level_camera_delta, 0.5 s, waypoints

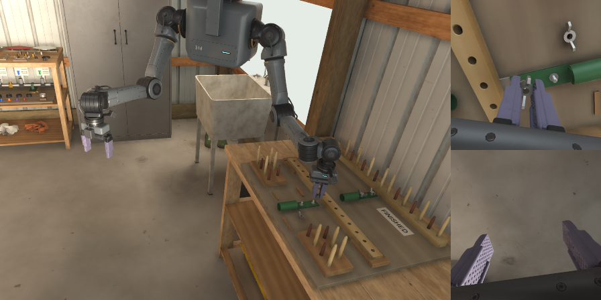R -447 700 1115, 0 100 0, 94 0 -34, 94. L 437 779 1032, 0 100 0, -99 0 13, 17. Base. Camera 870, 4 50 86, 100 -9 0

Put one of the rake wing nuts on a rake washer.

R500500500 L503502523500403500483 B500500500
